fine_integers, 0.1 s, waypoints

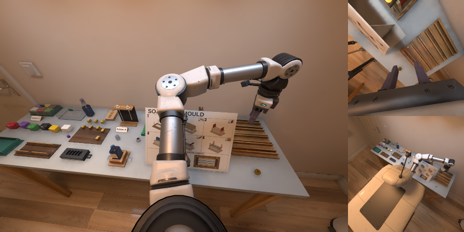R 673 -297 1115, 0 1 -100, 89 -45 0, 42. Base. Camera 252 8 1486, 73 7 -68, 10 -100 0
67299,-29660,111486,-26718,-16384,-76,4211,0,0,0

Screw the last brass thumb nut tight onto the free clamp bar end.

63813,-32021,106822,-27589,-14825,-26,4211,-23,-8,2
